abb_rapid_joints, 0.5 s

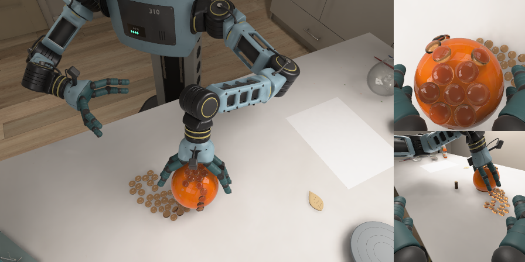R joints 49 27 -40 101 -75 61 -134, 465 59 126, -4 97 -25, 100 5 0, 112, tips 19 -83 120, 19 83 121, -19 83 121, -19 -83 121. L joints 72 57 -58 98 -116 91 -45, 577 323 52, 41 9 -91, 20 -98 0, 112, tips 19 81 121, 19 -83 120, -19 -83 120, -19 83 120. Torso joints 470. Camera 911 440 719, -59 -20 -79, -32 95 0
T_ROB_R: MoveAbsJ [48.6,27.0,-40.2,101.5,-74.9,61.1,-134.1], vmax, fine, tool0;
T_ROB_R: g_MoveTo 111.7;
T_ROB_R: Set_thumb [18.6,-83.2,120.5];
T_ROB_R: Set_index [18.6,82.6,120.6];
T_ROB_R: Set_middle [-18.6,82.6,120.6];
T_ROB_R: Set_ring [-18.6,-82.6,120.6];
T_ROB_L: MoveAbsJ [72.4,57.3,-57.7,97.7,-115.6,91.2,-45.0], vmax, fine, tool0;
T_ROB_L: g_MoveTo 111.7;
T_ROB_L: Set_thumb [18.6,81.5,121.0];
T_ROB_L: Set_index [18.6,-82.9,120.4];
T_ROB_L: Set_middle [-18.6,-82.8,120.4];
T_ROB_L: Set_ring [-18.6,83.1,120.4];
Set_torso [470.4];

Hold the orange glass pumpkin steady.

T_ROB_R: MoveAbsJ [48.6,27.0,-40.2,101.4,-74.9,61.1,-134.1], vmax, fine, tool0;
T_ROB_R: Set_thumb [18.6,-82.9,119.8];
T_ROB_R: Set_index [18.6,82.9,120.1];
T_ROB_R: Set_middle [-18.6,82.9,120.1];
T_ROB_R: Set_ring [-18.6,-82.8,120.1];
T_ROB_L: MoveAbsJ [71.6,57.2,-58.2,97.2,-116.5,89.8,-45.1], vmax, fine, tool0;
T_ROB_L: Set_thumb [18.6,77.1,124.0];
T_ROB_L: Set_index [18.6,-83.2,120.1];
T_ROB_L: Set_middle [-18.6,-78.0,123.8];
T_ROB_L: Set_ring [-18.6,78.2,123.3];
